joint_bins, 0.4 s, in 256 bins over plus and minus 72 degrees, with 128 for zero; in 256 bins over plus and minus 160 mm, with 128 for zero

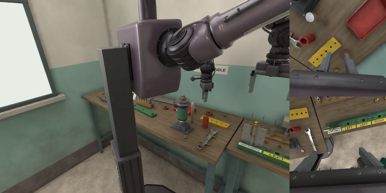R joints 137 53 -133 115 -77 23 -51, 437 -275 318, 0 0 -100, 26 -97 0, 110. L joints 93 25 -112 92 -70 2 126, 487 104 146, -1 1 -100, 50 87 0, 33. Torso joints 869. Base. Camera -215 -589 561, 34 86 -37, 92 -39 -8

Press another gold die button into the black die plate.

128 128 128 129 128 128 128 255 128 128 128 129 128 128 128 77 128 145 131 115
